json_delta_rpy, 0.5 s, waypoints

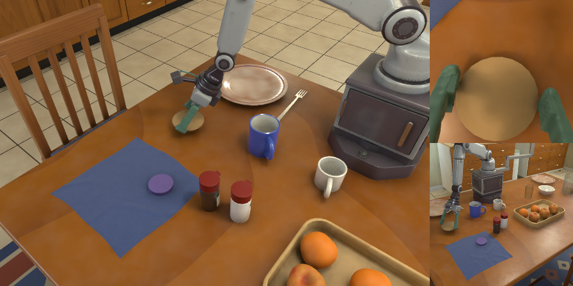R 250 -446 795, 24 -43 -87, -87 -49 0, 87. Camera 782 90 1395, -57 -46 -68, -63 78 0

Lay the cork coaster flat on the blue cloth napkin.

{"arm": {"position": {"x": 138.3, "y": -25.1, "z": 3.0}, "rotation": {"roll": 0.2, "pitch": 0.2, "yaw": 10.2}, "grip": 0.84}}
